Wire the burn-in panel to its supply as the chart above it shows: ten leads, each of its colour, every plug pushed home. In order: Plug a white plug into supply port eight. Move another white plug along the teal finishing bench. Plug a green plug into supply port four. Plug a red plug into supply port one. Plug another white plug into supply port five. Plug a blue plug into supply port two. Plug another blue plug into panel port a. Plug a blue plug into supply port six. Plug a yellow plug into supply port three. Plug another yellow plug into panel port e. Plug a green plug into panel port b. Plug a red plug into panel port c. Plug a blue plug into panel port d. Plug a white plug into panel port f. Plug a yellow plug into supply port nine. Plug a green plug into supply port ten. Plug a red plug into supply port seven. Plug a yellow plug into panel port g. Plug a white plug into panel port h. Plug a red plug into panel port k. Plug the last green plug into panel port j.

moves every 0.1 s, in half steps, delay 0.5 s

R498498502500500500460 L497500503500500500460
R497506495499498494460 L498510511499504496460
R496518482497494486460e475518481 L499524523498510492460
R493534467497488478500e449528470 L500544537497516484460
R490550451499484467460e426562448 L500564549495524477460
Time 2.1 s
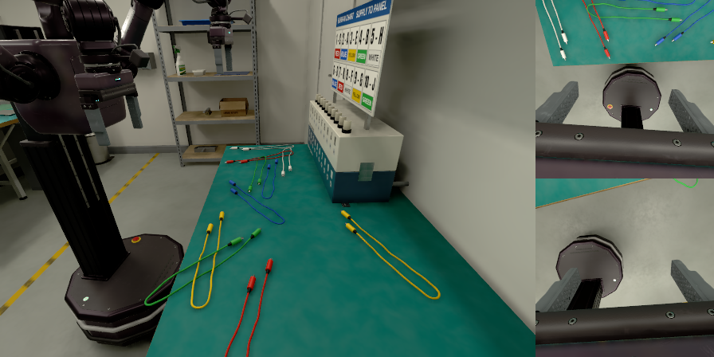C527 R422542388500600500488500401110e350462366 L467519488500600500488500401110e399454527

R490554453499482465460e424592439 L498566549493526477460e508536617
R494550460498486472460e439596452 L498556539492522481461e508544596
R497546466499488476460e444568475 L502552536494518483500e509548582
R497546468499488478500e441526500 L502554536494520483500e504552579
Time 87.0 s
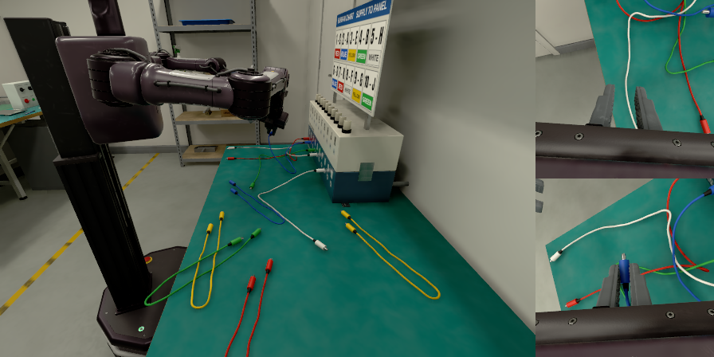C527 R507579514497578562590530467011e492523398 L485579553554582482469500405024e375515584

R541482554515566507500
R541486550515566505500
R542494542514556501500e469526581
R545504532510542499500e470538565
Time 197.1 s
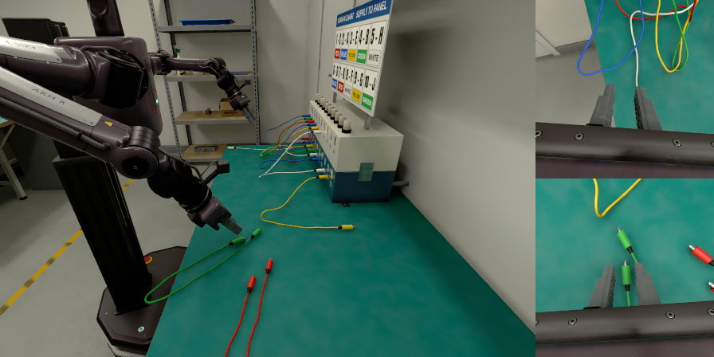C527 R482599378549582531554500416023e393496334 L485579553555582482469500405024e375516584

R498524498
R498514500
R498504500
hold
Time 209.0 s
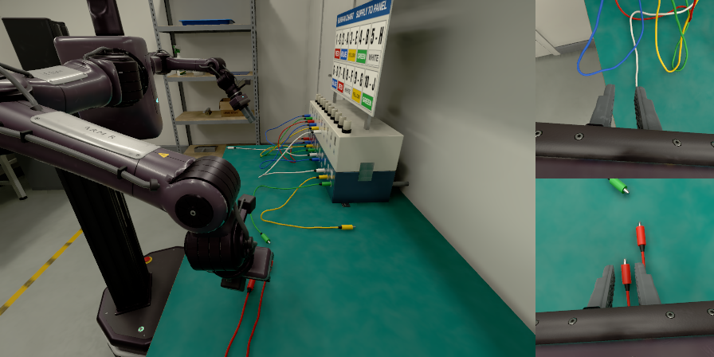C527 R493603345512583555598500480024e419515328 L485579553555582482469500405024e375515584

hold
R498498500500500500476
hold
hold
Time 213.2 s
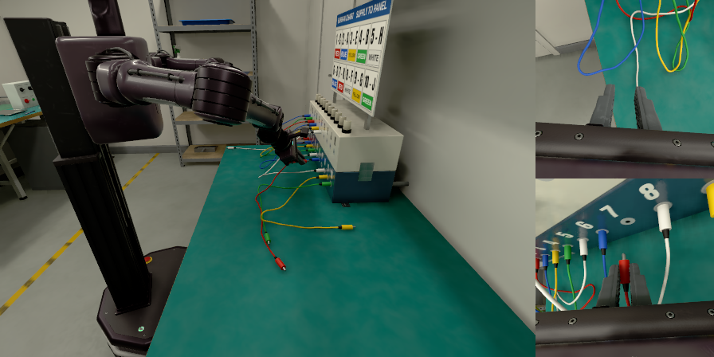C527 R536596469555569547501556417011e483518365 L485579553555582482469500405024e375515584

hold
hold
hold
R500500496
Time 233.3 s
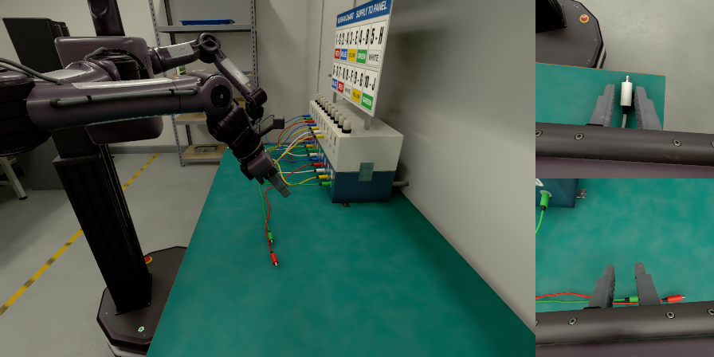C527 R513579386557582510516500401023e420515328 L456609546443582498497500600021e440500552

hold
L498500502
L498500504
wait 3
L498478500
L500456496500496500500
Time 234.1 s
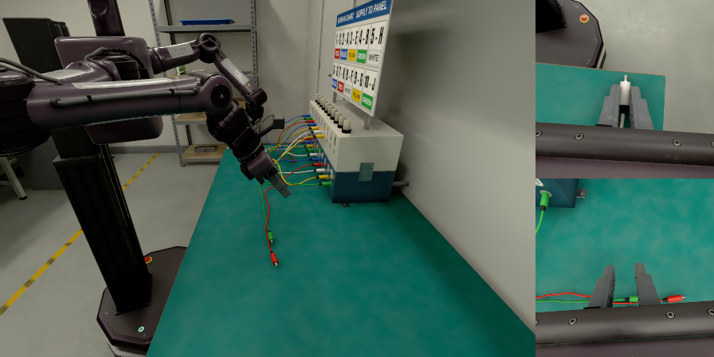C527 R513579386557582510516500401023e420515328 L456609546443582498497500600011e440500552

L511440485502482500500
L525432471502468500500
L542426456504450502500e502472484
L553426443506436503500e504472480
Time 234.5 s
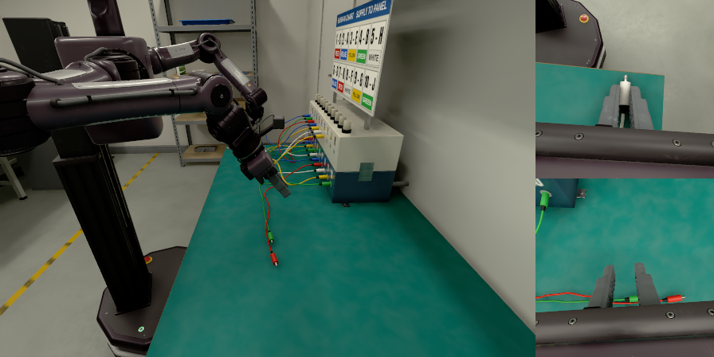C527 R514579386557582510516500401023e420515328 L456608547443582498497500600011e440499552

L558430434506430503500e499472486
L558436432504428504500e492482501
L558448430504428504500e486496517
L558460430505428506500e481518534
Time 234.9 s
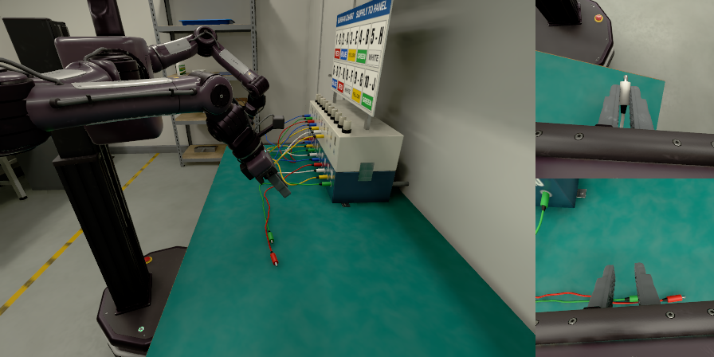C527 R513579386557582510516500401023e420515328 L460595542444582489479499598011e438494552

L556468428503426506500e478540546
L555474426503426506500e476548548
L555478426503426506500
L557480426501426506500
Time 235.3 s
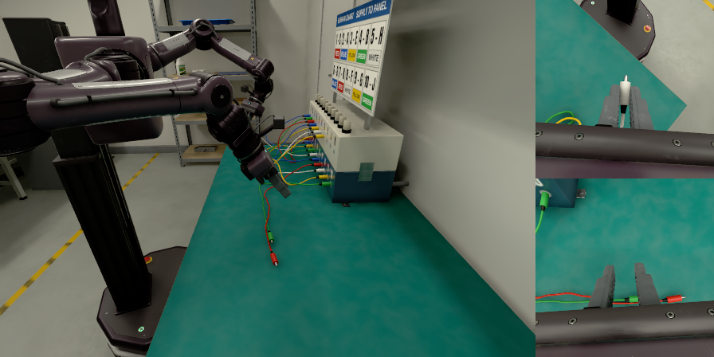C527 R513579386557582510516500401023e420515328 L474581527454582466432493573011e437488551

L557482426499426506500
R498498500 L557484426499426506500
L555484424499426506500
L555486424499428506500
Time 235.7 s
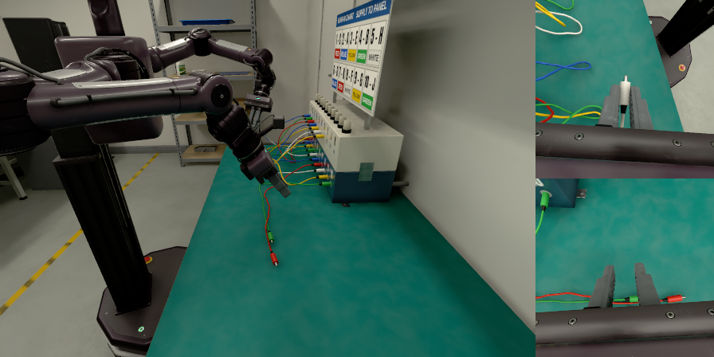C527 R513579386557582510516500401023e420515328 L489574509478581446403486520011e430497562

L557488424496428504500
L557488424494426505500
L555490424494426505500
L555492424494426503500
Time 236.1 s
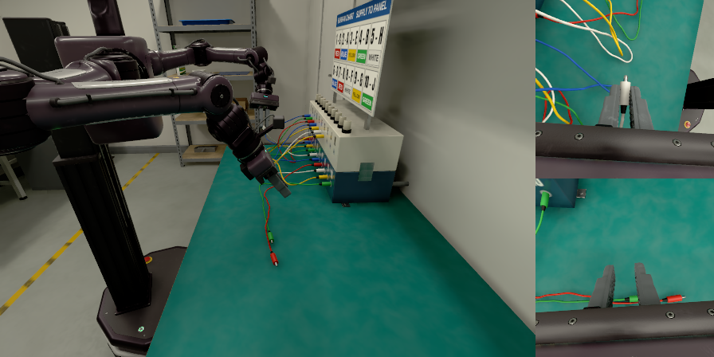C527 R513579386557582510516500401023e420515328 L502570493505581441408481465011e429508565

L557494422494426503500e558504428
Re506504501 L557496424494430501500e562496414
L554500439496440500500e550494411
Re504508500 L552506455496454500500
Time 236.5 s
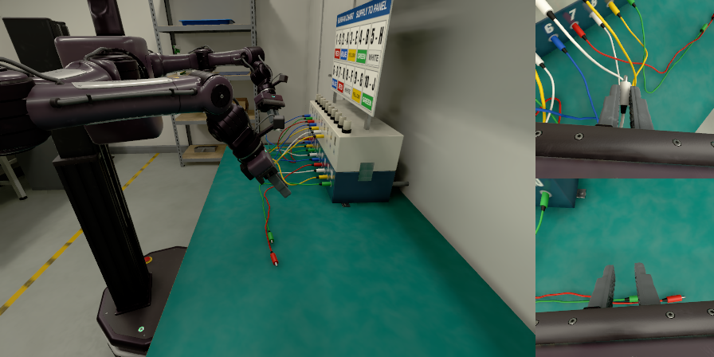C527 R514579386557582510516500401023e420515328 L513567478529580448436476427011e433512562

L552512473498472498500
L549520487500486498500
L546518496500494498500
L538518500
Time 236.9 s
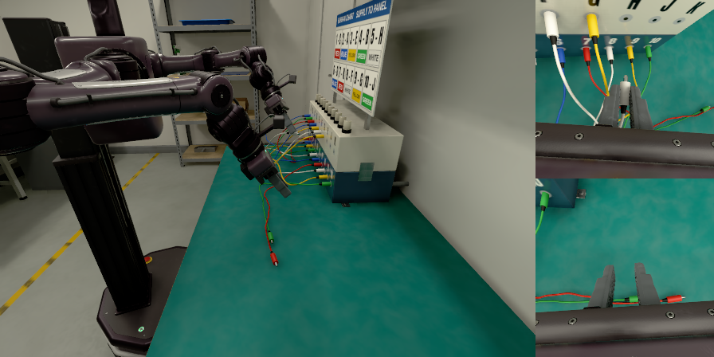C527 R513579386557582509516500401023e420515328 L526566462551579466482471406011e444514548

L520510502
L504500502
hold
hold
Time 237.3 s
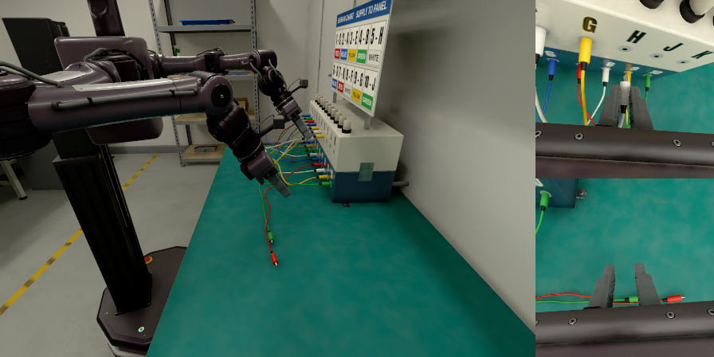C527 R514579386557582510516500401023e420516328 L538569457557578475501469405011e451514533

hold
hold
hold
L502498502
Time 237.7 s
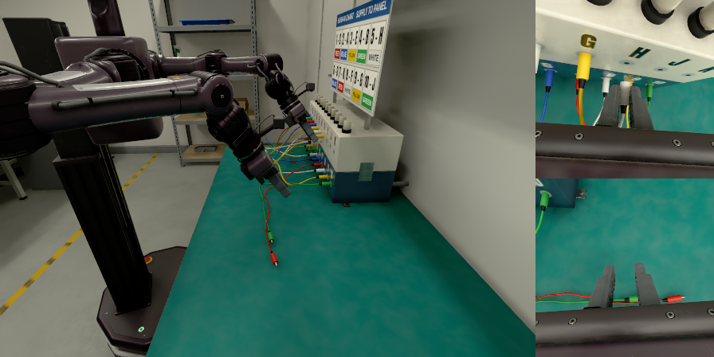C527 R513579386557582510516500401023e420516328 L543571457557578475501469405011e452516529

L508496503
L512496503
L514496503
L514496503
L514496501
L514498503
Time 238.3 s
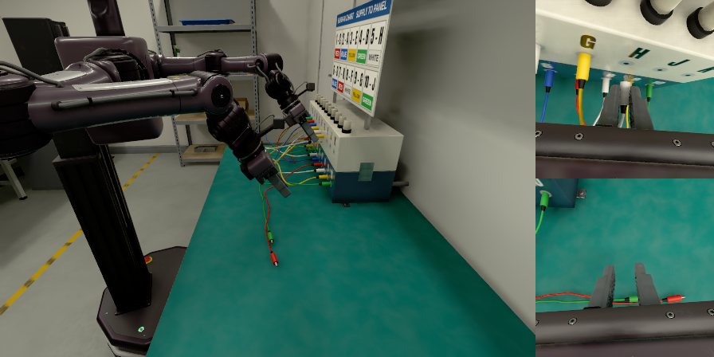C527 R513579386557582510516500401023e420516328 L543571457557578475501469405011e452516529

L516496502
L518496502
L518498502
L516498502
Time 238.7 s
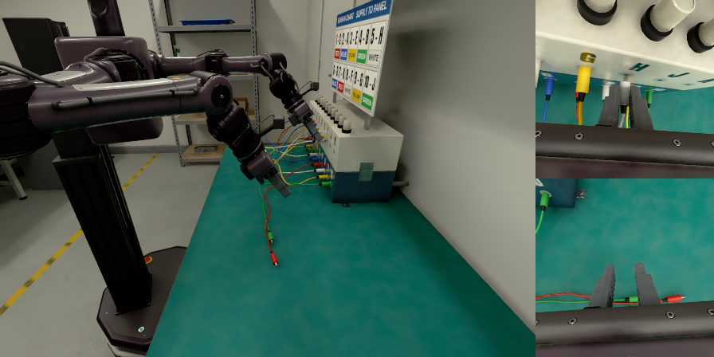C527 R514579386557582510516500401023e420516328 L546571457557578475501469405011e453515527

L508496501
L500496502
L492498503e497496512
L490498501
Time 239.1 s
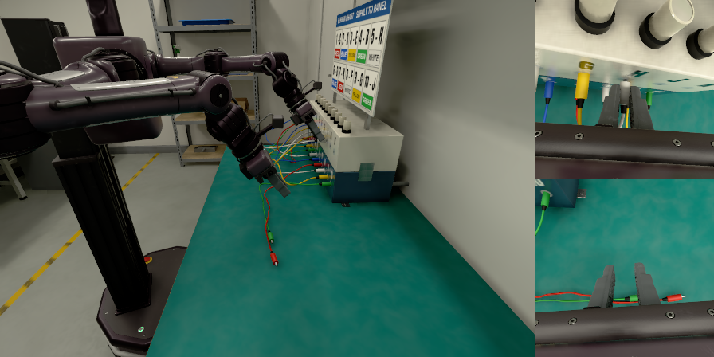C527 R513579386557581510516500401023e421516328 L548571457556579475501469405011e454515523

hold
hold
hold
L492498501500500500513
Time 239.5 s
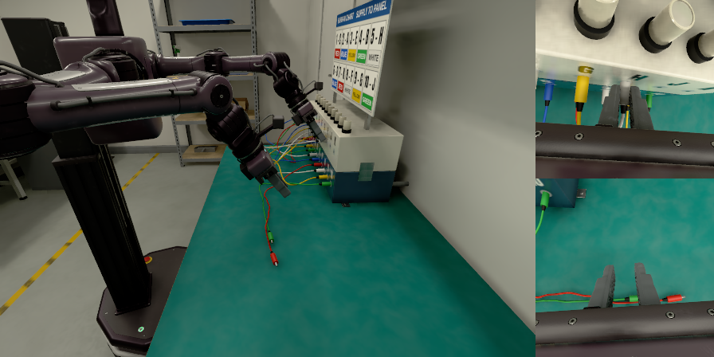C527 R513579386557582510516500401023e421516328 L549571457556579475501469405011e454515524

hold
hold
hold
hold
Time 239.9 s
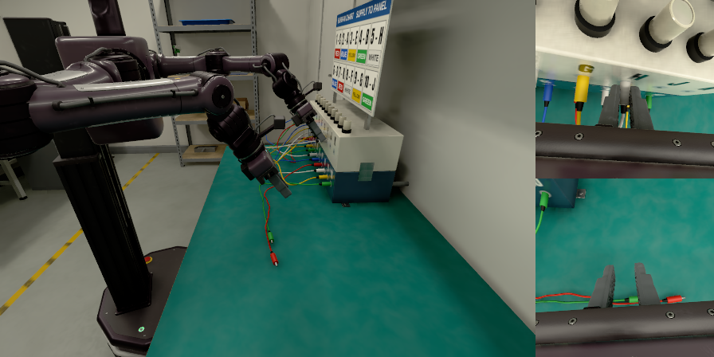C527 R514579386557582510516500401023e420516328 L549571457557578475501469405011e453514525

hold
hold
hold
hold
L480490504
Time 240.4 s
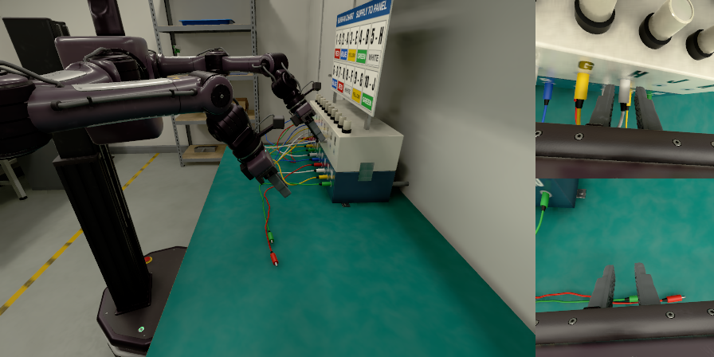C527 R513579386557581510516500401023e420516328 L548571457558578475501469405024e453514525

L463482508
L447474511502502500500
L437472510504504500500
L433478510510510501500
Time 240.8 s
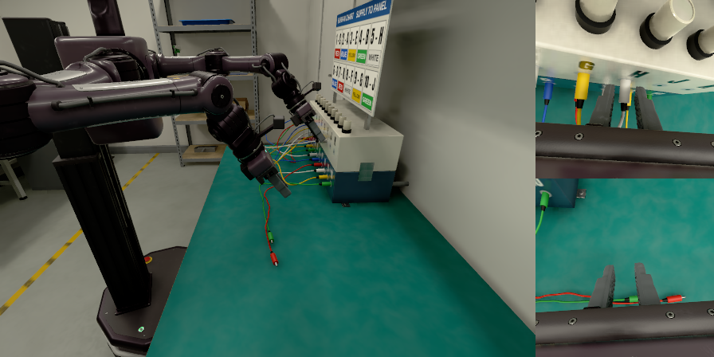C527 R514579386557582510516500401023e420516328 L548571457557578475501469405024e453514525

L433484510514514501500
L437488510518518498500e488478523
L439494510520520498500e492476517
L437498510522522498500
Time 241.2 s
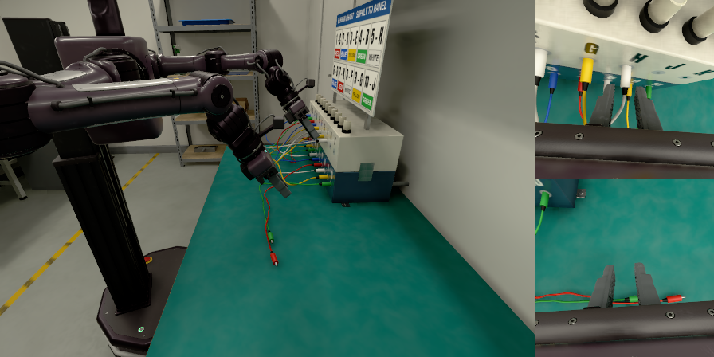C527 R513579386557582510516500401023e420516328 L540567458557578475500470405024e451513534

L439500510524524496500
L447500509522522496500
L457498508516516497500
L474498504508508497500
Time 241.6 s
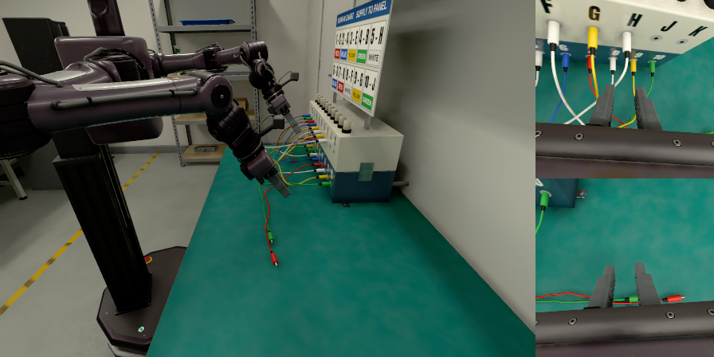C527 R513579386557582510516500401023e420516328 L527564460556580478491479403024e449510539

hold
hold
hold
hold
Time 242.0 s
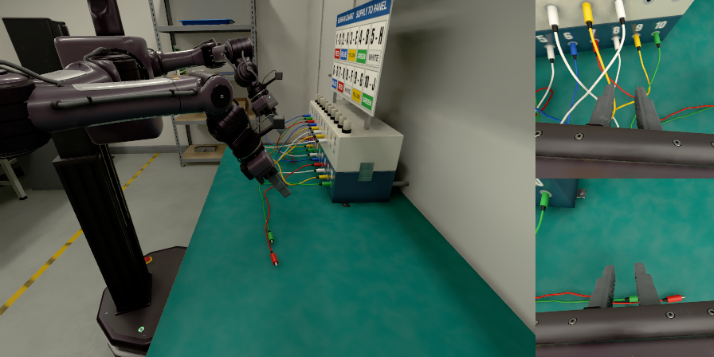C527 R513579386557582510516500401023e420515328 L515564462555582482474496404024e447506542

hold
hold
hold
hold
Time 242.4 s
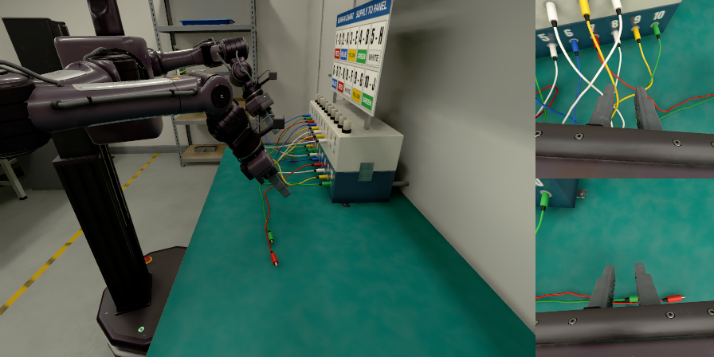C527 R514579386557582510516500401023e420515328 L512564462555582483470500405024e446506543

B500499496
B499494486
B499488471
B498482457
L497498494 B497477445
B496473437
B496471432
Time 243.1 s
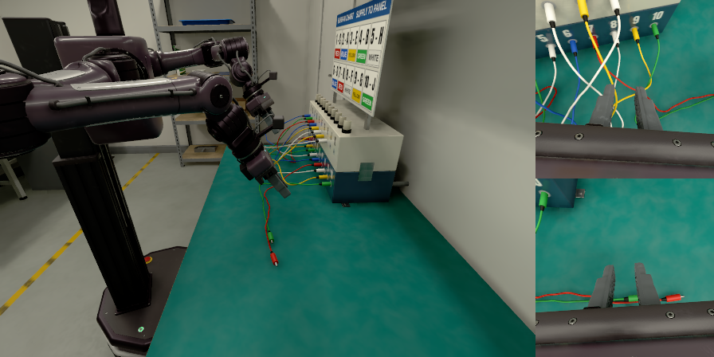C527 R512579384557582508515500401023e418515326 L512564460555582481469500405024e448506541

B495471430
B495472432
L498498505500500500500 B496474437
B497477446
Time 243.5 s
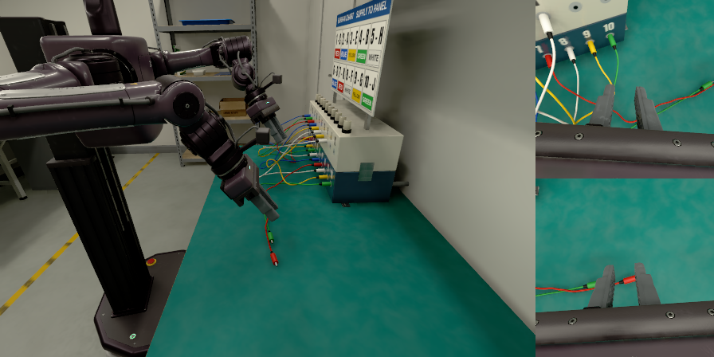C527 R504579358558582501501500400023e406515317 L514564434552582475456500410024e459506527

L500498504 B498482457
B499488471
B499494486
hold
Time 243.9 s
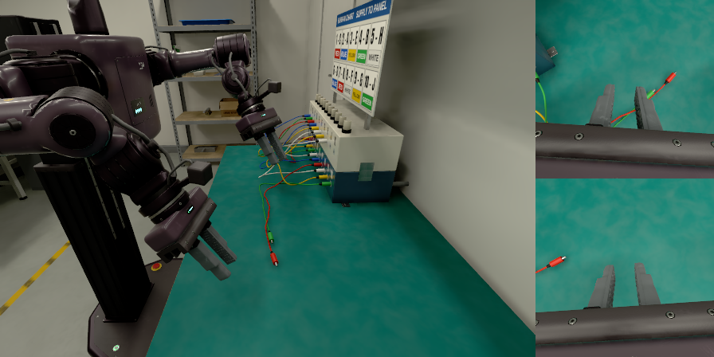C527 R484579322557582489480500402023e379515302 L509564394545582465438500421024e475506496

hold
hold
hold
hold
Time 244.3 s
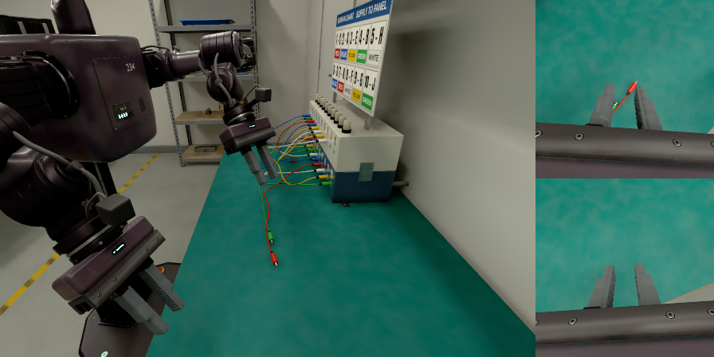C527 R469579304555582482469500405023e360515295 L503564372541582460429500429024e482506474

hold
hold
hold
E504500
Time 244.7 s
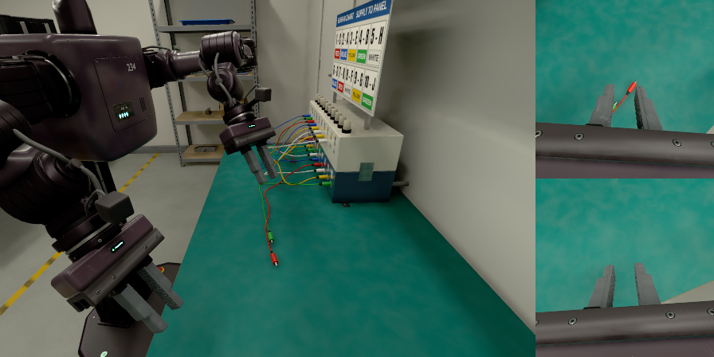C527 R470579305555582482469500405023e360515295 L503564373541582459430500429024e482506474

E523500
E554500
E586500
E606500
